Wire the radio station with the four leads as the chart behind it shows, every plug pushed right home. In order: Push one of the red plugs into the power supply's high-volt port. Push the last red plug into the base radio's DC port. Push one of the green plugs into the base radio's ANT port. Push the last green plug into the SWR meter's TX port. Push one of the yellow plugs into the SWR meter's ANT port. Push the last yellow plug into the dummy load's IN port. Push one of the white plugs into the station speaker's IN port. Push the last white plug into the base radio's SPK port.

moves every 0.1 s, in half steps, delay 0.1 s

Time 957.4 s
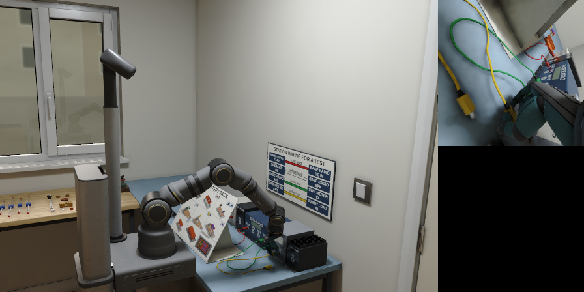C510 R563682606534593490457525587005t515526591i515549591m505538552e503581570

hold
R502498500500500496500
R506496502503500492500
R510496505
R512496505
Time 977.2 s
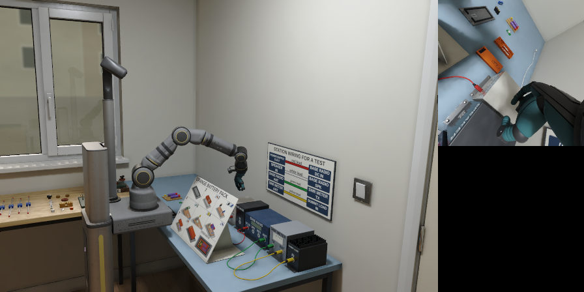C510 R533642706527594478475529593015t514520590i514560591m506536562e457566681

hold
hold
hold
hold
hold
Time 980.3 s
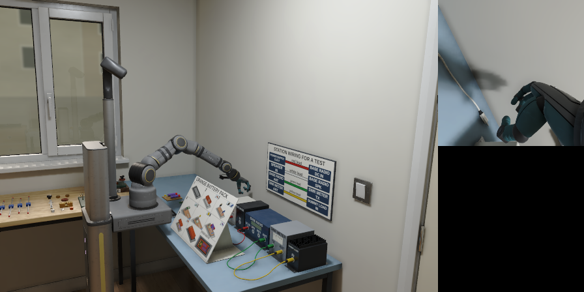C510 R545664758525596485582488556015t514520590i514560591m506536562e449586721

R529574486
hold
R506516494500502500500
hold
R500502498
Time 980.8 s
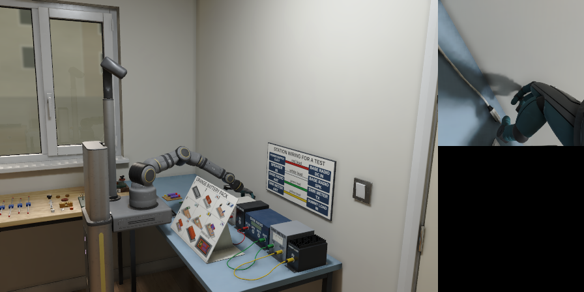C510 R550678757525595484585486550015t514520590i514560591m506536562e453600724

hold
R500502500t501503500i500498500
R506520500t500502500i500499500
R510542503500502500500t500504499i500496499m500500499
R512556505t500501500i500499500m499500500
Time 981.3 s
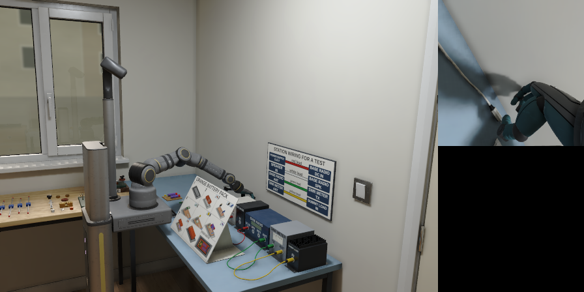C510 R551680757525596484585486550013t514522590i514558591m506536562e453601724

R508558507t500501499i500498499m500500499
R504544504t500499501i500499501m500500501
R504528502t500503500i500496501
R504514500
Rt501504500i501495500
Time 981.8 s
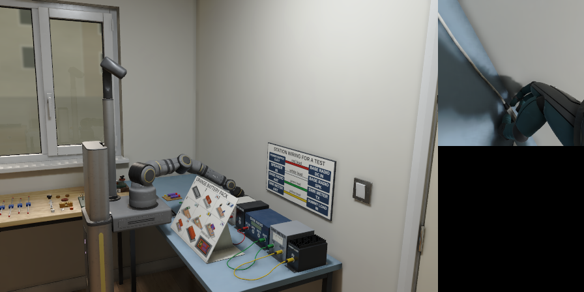C510 R552689758525595484586486549009t514524590i515554592m505536562e454611723

Rt501503500i501495500
R500502498i501495500
Rt500502500i500497500
Rt500500499i500498498
Rt501503498i501495497m500500498
Rt501506497i502493495m500500497
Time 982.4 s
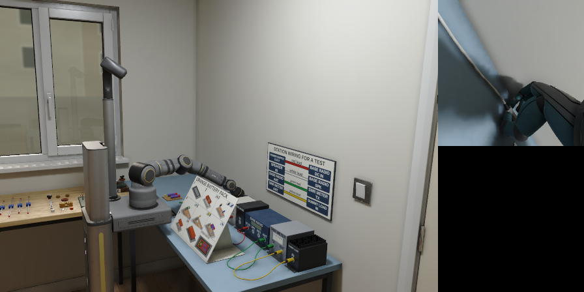C510 R552689758525596484586486549003t514527590i515549592m505536563e455612723

Ri501493496
Rt501508498i501492497m500500497
R500498498m500500497
R500486498
R496472500t501506498i501493497m500500497
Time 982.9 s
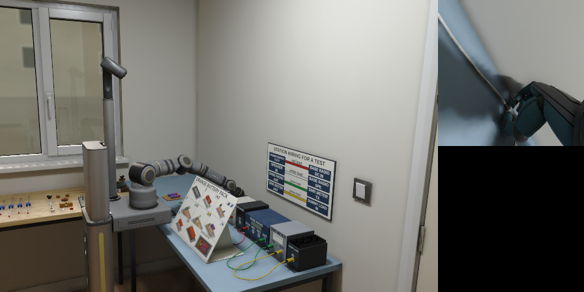C510 R552689758525596484586486549002t514528590i516548591m505536558e455612723

R486446505t501503499i501496498
R471426508500496502500m500500497
R461422507495488508500
R460428501489478517500m500501499e491414485
R462438497484468523500e504426472
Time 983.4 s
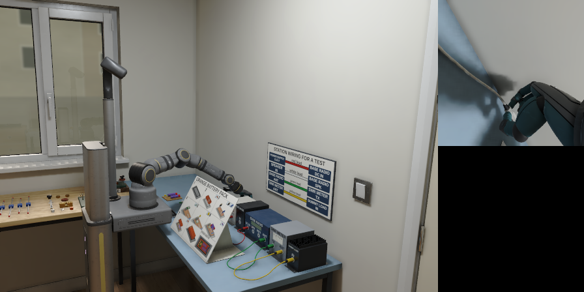C510 R548680759524596484585487551002t515527590i516548592m505536554e452601724

R464446493482464527500
R467452491482462529500t500504498i500495497m500501499
R469454492482460529500t500505498
R469456490482460529500t501506497i501494496
R469456490482460529500t501507497
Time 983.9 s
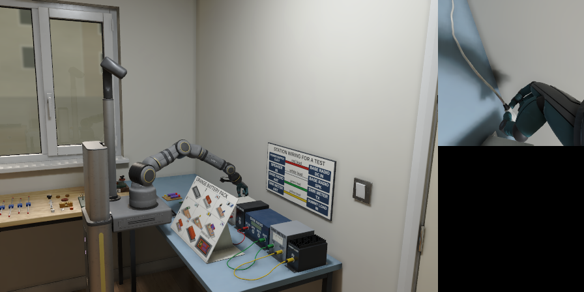C510 R541669758512596476571508569003t515527590i515548592m505538554e453589719

R467458483482460529500i502493496
R466458477484460527500t500508497i501492496
R463460461486460527500t500506497i500494496m500500499
R458460449488458525500t501507497i501493496
R454462426490456523500t501508497
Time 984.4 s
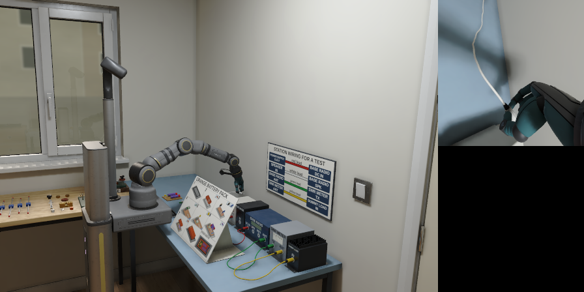C510 R534661754503594467547528584003t515527590i515548592m505538553e456585713

R451462410492454519500
R449464390497452516500
R448468375501452514500
R446474365503454512500
R449478362505458510500
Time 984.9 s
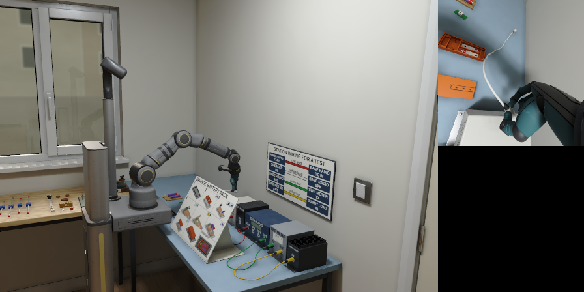C510 R524654736502593463515536592002t515528590i517548592m505538552e455572702

R449480360507460511500
R453488358507460511500
R467510361507460511500e498482446
R485536364507462509500
R505568380506466506500
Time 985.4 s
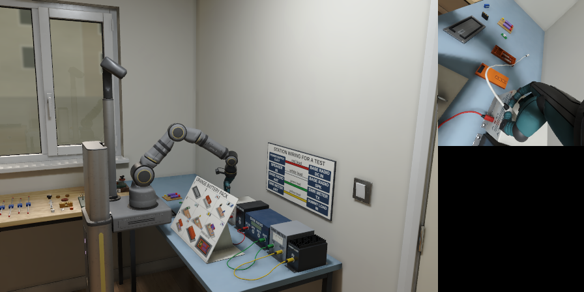C510 R515651709506595468485532594002t515528590i517548592m505538552e451562688

R520590395508470501500t501504498i499494497
R523594416511474489500t501502499i499496498
R517590431514478475500m500500501
R512578451514482469500i501497498
R510572471514482469500t500504498i501496497
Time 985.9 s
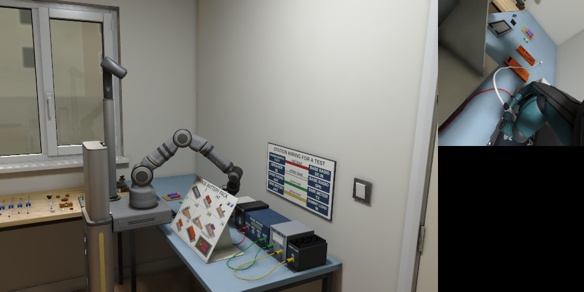C510 R518666689514596477467527590003t515527590i515548592m505538552e459569680

R517570489510480479500t500505498i501495497
R522568502505478488500
R520548506502484494500t500506498i501494497
R512528505m500500499
Rt500505499i501495498
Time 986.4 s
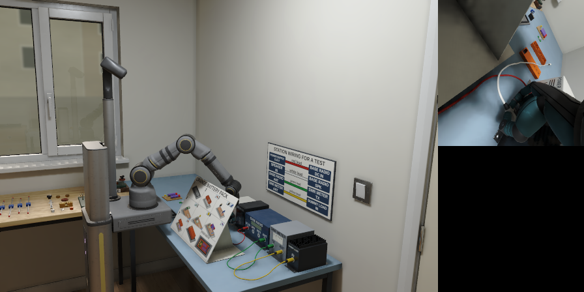C510 R522680687529595486459526587003t515527590i515548591m505538553e464575674

Rt500504499i501496498
Rm500500501
hold
R500498500500498498500
R502496502502494494500
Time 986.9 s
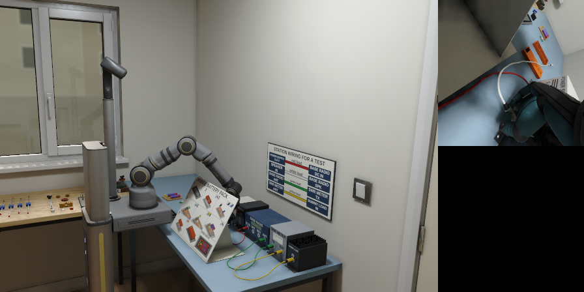C510 R522682687530594487458526587003t515527590i516548592m505538553e465576674

R506494506503490492500
R509494509503490492500
R513496509
R517498507
R517500507
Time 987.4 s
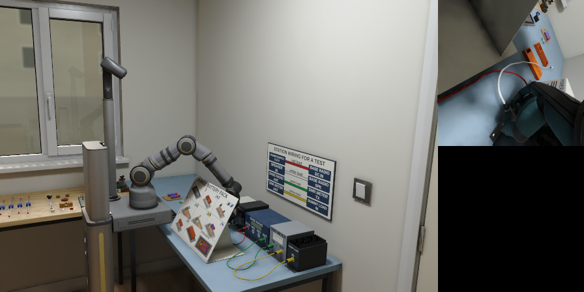C510 R523681688535593490454526585003t515527590i516548592m505538554e465576674

hold
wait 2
Rt500505498i501494497
Rt500506498
Rt500507497i501493496m500500499
Rt500510496i501491495
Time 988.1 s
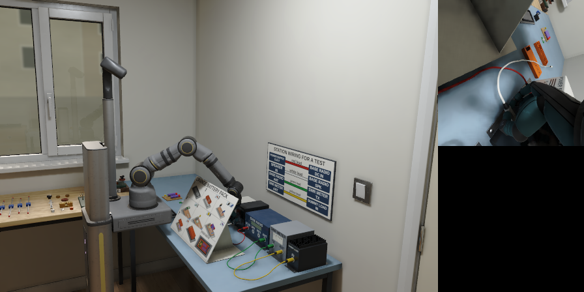C510 R525681689535593490454526585003t516527590i516548592m505538554e466577674

R508498503500498500500t501516491i503485490m500499500
R514498505500496500500t501520488i504482487
R517498507500494500500
R521498508500494500500i504481486
R519498510500494500500m500501499
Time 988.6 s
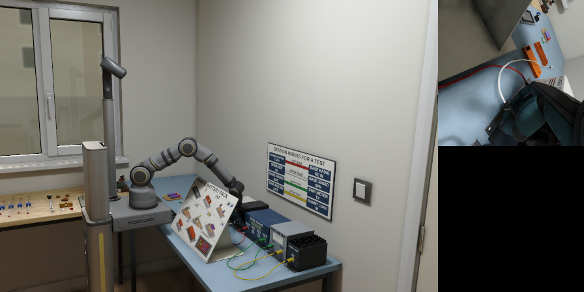C510 R527681689535593491452526584002t516528590i516548592m505537553e466578674

R521498510500494500500
R519498510
hold
R512498505
hold
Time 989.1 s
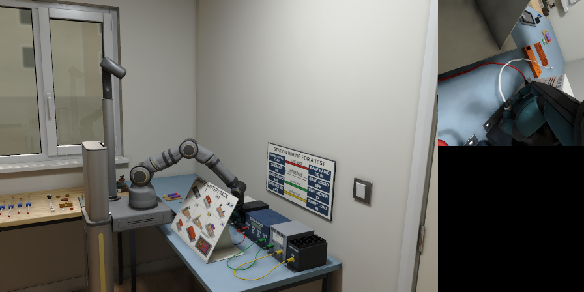C510 R528681690535593492450526582002t517529590i516548592m505538552e468580675

hold
R502498502500504498500
R494498498500508498500t499514492i502485490
Rt500505498i501494497
R494498498t501500500i500501500
Rt501499500
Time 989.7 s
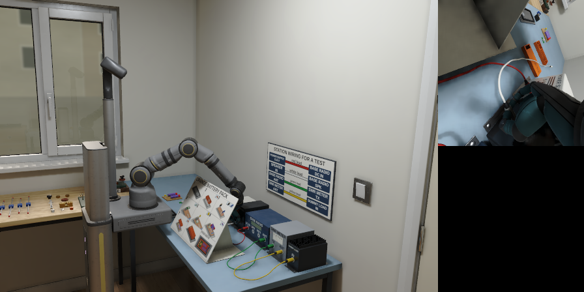C510 R528681690536593491452526584002t516528590i516548592m505538552e467579674

Rt501498500i500502500
Ri500502499
Rt500495500i499507500m500500501
Rt498494500i498507500m500499505
Rt498496500
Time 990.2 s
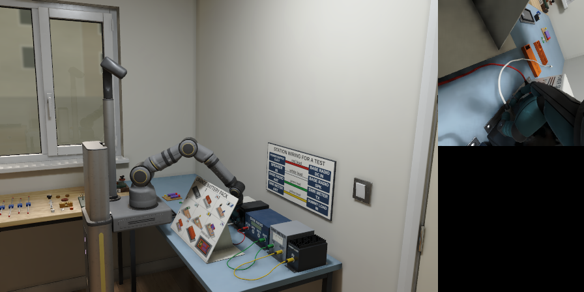C510 R528681690535593491453526584009t517524590i516553592m505538553e467578674

Rt498500500i499502500m500500505
Rm500500505
Rt499501500
Rm500499504
hold
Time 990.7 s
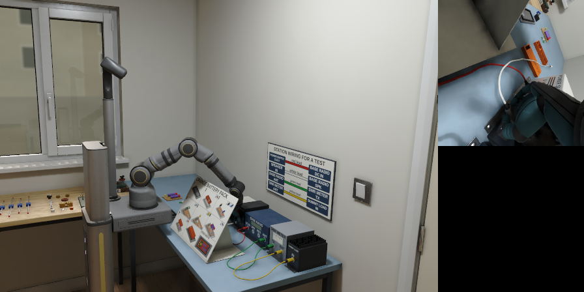C510 R527681690535593491453526584012t515522590i514557592m505537561e467578674

hold
R488468505500502502500t499497500i499502500
R473438510498506502500e465448515
R466418523496518506500i500502500e452434528
R465420535491532509500
R470428544489542513500
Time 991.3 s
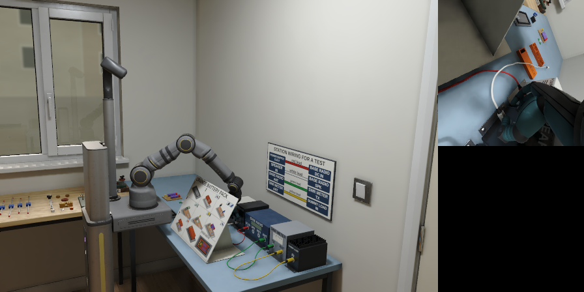C510 R525674691534593489455527585015t514520590i514559592m505536563e463572676

R472434548487546515500
R474440546485548515500
R476442546485548515500
R478444546485548515500
R478442546485548515500
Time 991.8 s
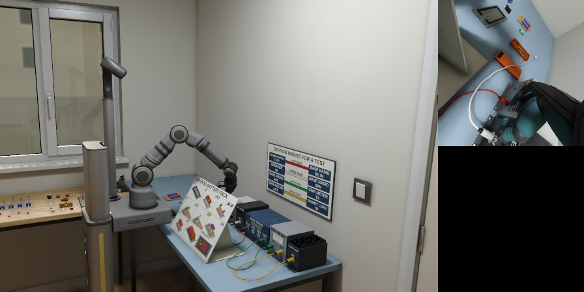C510 R518661699520594472479532592016t514519590i514559592m505536563e453563684

R478442544485548515500
R478444544485550515500
R479446542485550515500
R478446544487550513500
R478446546487550513500
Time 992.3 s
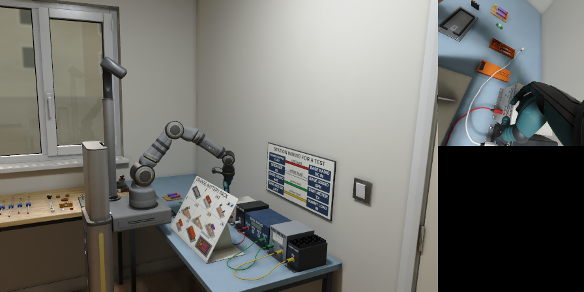C510 R513650708499591459507541591016t514519590i514559592m505536563e447560691

R478448546487550513500
R478452552489550511500
R477458558491552509500
R479466567496552506500
R478474573500552502500
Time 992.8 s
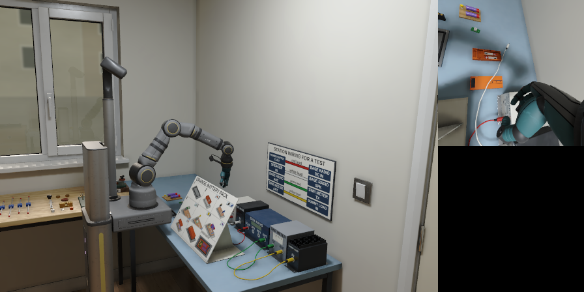C510 R508639717477587456533550580016t514519590i514559592m505536563e443559696

R478484580504552498500
R479494587506552494500
R479506593511550489500
R480516597513548485500
R480526597516546481500
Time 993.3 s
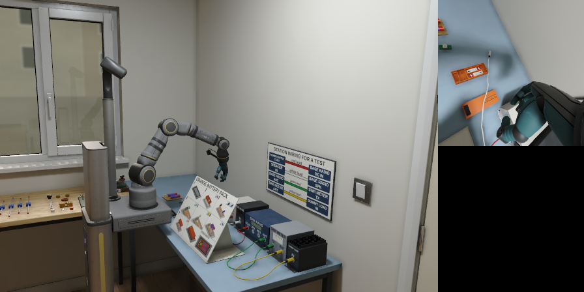C510 R503637734464588468559547565016t514519590i514559592m505536563e438559700

R482532599518544477500e465502535
R482538599518544475500
R484540599520542474500
R484540599520542474500
R484542599520542474500
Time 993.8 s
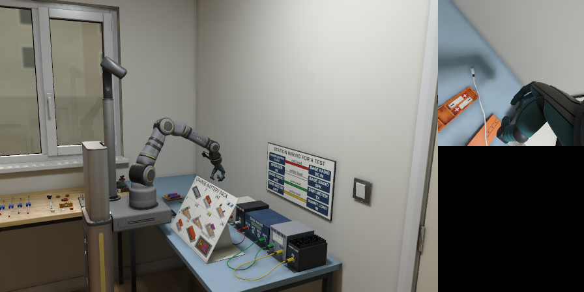C510 R500643754471595489583531547016t514519590i514559592m505536563e432559707

R482542601518542473500
R482546603518542471500
R482556603518542473500
R482574599518540475500
R485598583514536481500
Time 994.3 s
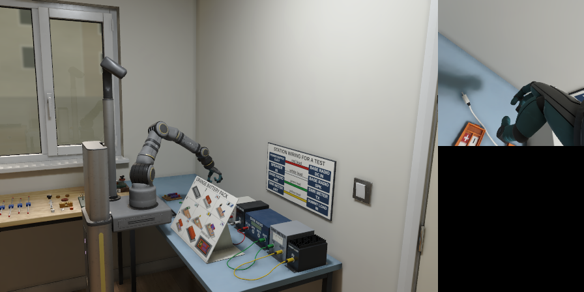C510 R497653775488599506597510523016t514519590i514559592m505536563e422567721

R489620565509530487500
R492626548505522492500
R493618532502518496500
R497582518
R497546508
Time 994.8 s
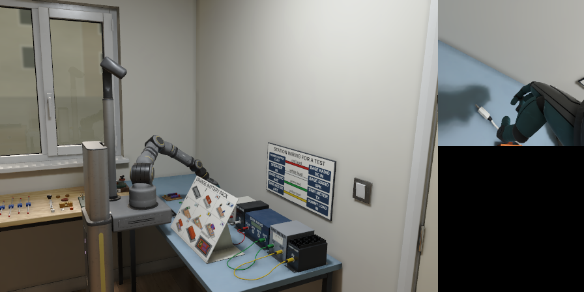C510 R495674789499599513600500504016t514519590i514559592m505536563e416589736

hold
hold
hold
hold
hold
hold
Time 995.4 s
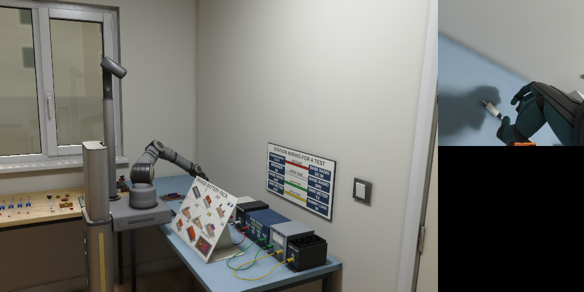C510 R495680790500599513600500501016t514519590i514559592m505536563e416595738

R502498498
hold
R502496498
R502498498
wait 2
R502518504
R503536510
R505550516
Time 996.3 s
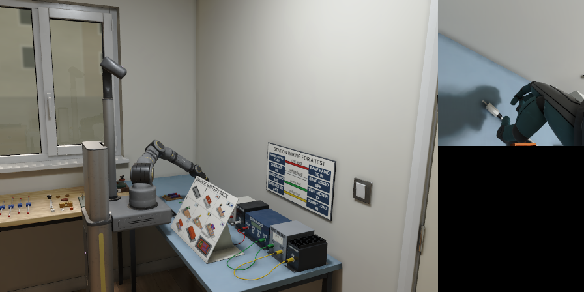C510 R495681790500599513600500502016t514519590i514559592m505536563e416595738

R505552518502502500500t500503500i500497500
R503540514t501505500i501495500
R502526506i501495500
Ri501495500
Rt500502500i500495500
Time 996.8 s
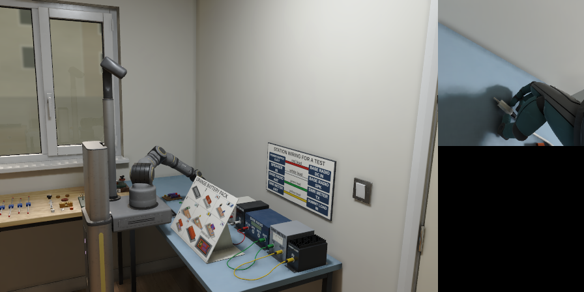C510 R495689793500599514600500501009t514524590i515554592m505536563e418603739

Ri500495500
Rt500502500i500495500
Rt500503500i501495500
Rt500503500i501495500
Rt500501499i500497498m500500499
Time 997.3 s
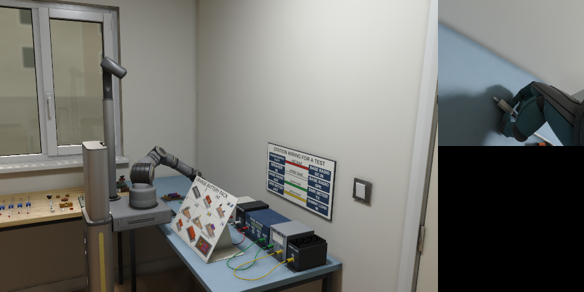C510 R496690793500599514600500501004t515526591i515548592m505536563e418604739

Rt501505497i501495496m500500497
Rt501508496i501493495
Rm500500497
R502496500t501509496i502492496m500500497
R502486498
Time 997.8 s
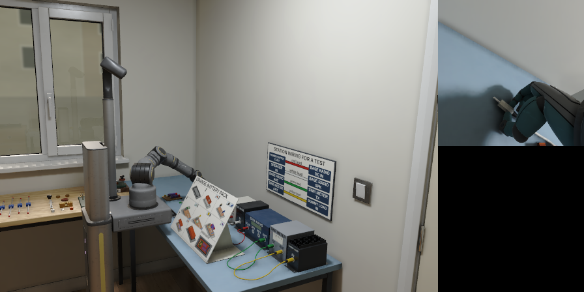C510 R495690793500599514600500501002t515527590i516547591m506536559e418604739

R502468496m500500497
R503444488t501508497i500492496
R506424472500502502500
R516414445500508504500m500500498
R529416416500514506500
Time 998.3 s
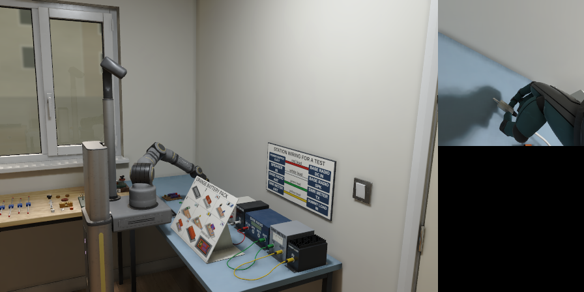C510 R496681791500599514600500500002t514527590i516547591m506536556e417598738

R537424393502518506500
R542430379501522508500m500501498
R544434373501522508500
R546434371501524510500
R546434371501524510500e520436453
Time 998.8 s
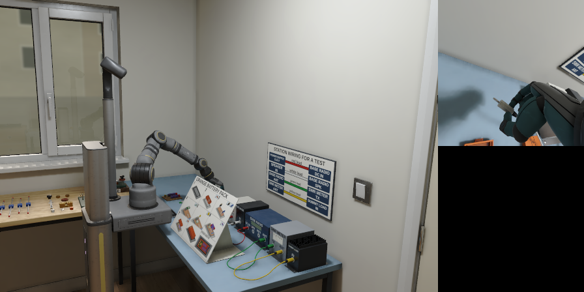C510 R503666770497599515599505487003t514527590i516547591m506537553e419580732

R544434369501526510500e520442451
R544434371501524508500
R544434371501524508500
R546436371501524508500
R546436371501524508500
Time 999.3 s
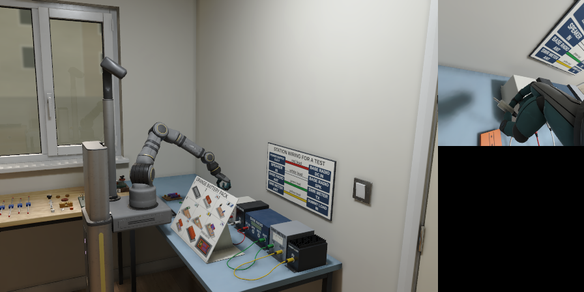C510 R512653745494598517595511471003t514527590i516547591m506538553e423568721

R544436371501526510500
R544434371501526510500
R544434371499524510500
R546436369499524508500
R545440367501524508500
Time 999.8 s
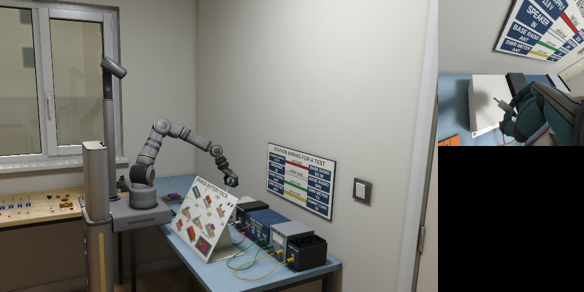C510 R521640719491598519588517456003t514527590i516547591m506538553e428561711

R545450365501526508500
R541468363501528508500
R537490360501530508500
R531520362501530508500
R524548368502530506500
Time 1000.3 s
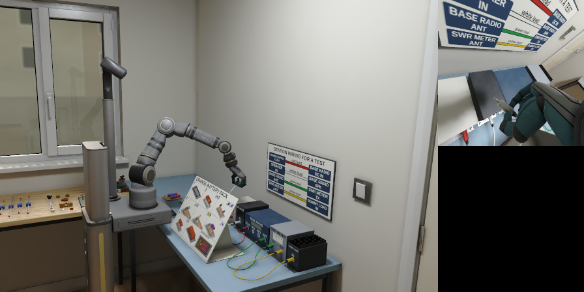C510 R529633693489597522577522440003t514527590i516547591m506538553e436559703

R518576379500528504500
R508598392500528504500
R504612402500526502500e565546493
R499620412500524502500
R497624415500524502500
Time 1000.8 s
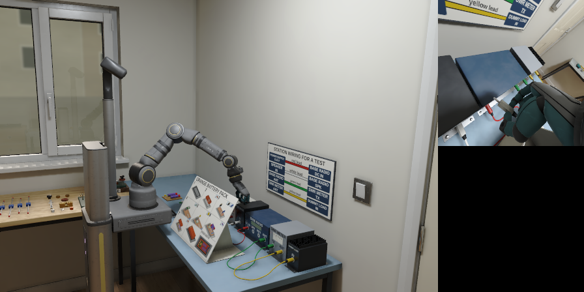C510 R532650670491596525564525427003t514527590i516547591m506538553e449565700

R496624419500524502500
R501616434500524502500
R508606452500524500500t502509496
R516594477500524500500
R520580496500524500500
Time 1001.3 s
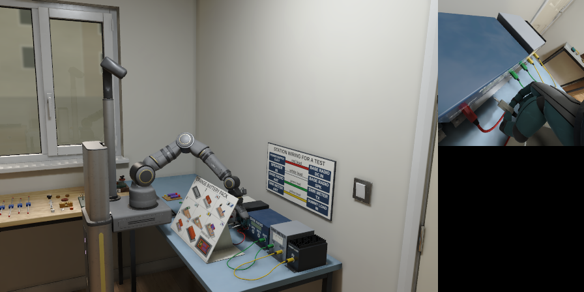C510 R532673657493596526551526418003t515527590i516547591m506538553e461577697

R518554503
R512530505
hold
hold
hold
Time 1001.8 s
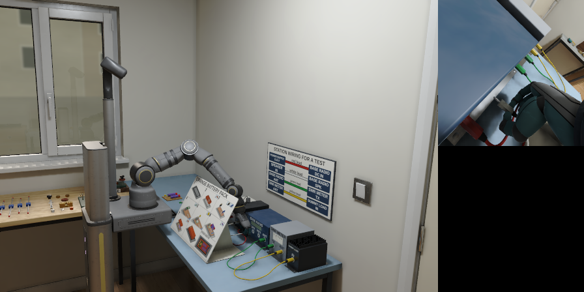C510 R535682657496596527543526414003t515527590i516547591m506538553e466586698

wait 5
R502498500502506496500
R504498500505508492500
R510498503505508492500
R514500505
R515500507
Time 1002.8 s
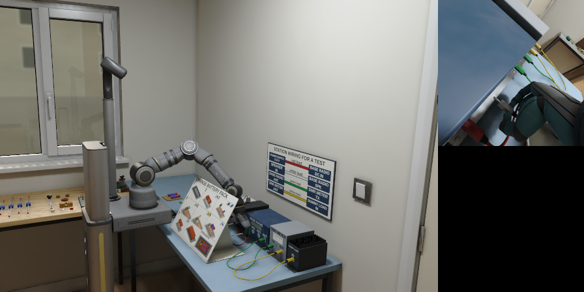C510 R536682658499596528541526413003t515527590i516547591m506538553e466586698

R515500507
hold
R506500502
hold
hold
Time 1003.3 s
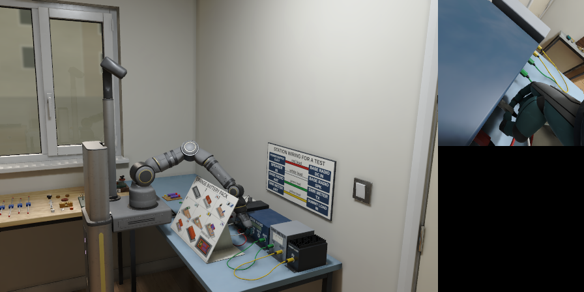C510 R538682659500596529541526413002t515527590i516547591m506538553e467588698

R508498505500502498500t502511495i502491495
R511498507500506496500t503517491i503485490
R515498511502508494500t503519489i503482488
R519498514502508494500t504519489i503481487
R521498514502508494500
R521498514502508494500
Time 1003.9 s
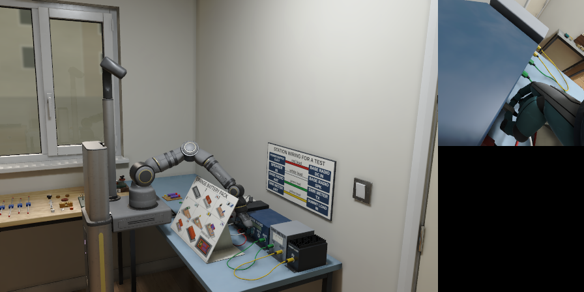C510 R539682659504595530538526411001t514529589i516547592m506538553e467588698

hold
hold
R515500511500502498500
Rt505518490i505481485
hold
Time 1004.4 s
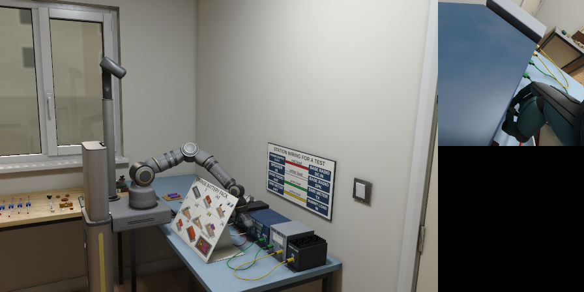C510 R541682660507595531535526410000t512529589i515547592m506538553e467589699

hold
hold
R511498509
Rt507518490i505480485
R511498511500502500500t507519489i505479484
R513498513500508500500
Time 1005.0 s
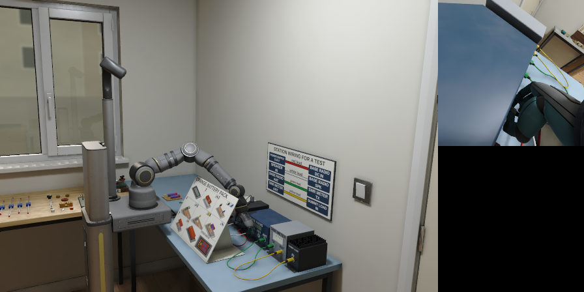C510 R541682660507595530534526410000t510530588i515547592m506538553e467589699

Ri505479483
hold
R513498513500502498500
hold
hold
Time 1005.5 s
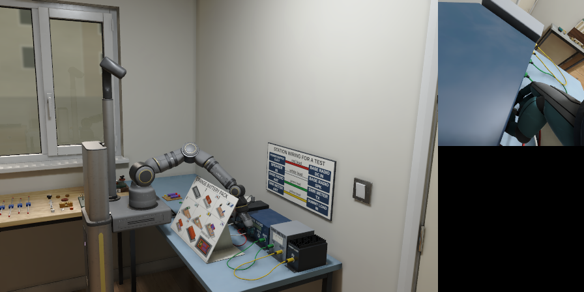C510 R541682660509595530530526408000t509530588i515548592m506538553e467590700

hold
R515498513
R517498513
hold
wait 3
R504498506500488500500
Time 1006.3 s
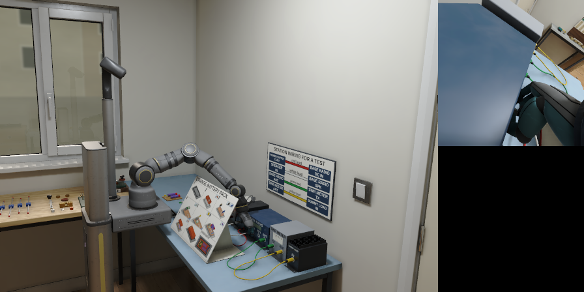C510 R542682660509595530530526408000t508531588i515548592m506538553e467591700

R496498502500482500500t507514493i504483488
R494498500500482500500t502505498i501493497
Rt499500500i500499500
Rt499499500i500501500
Rt499498500i500501499
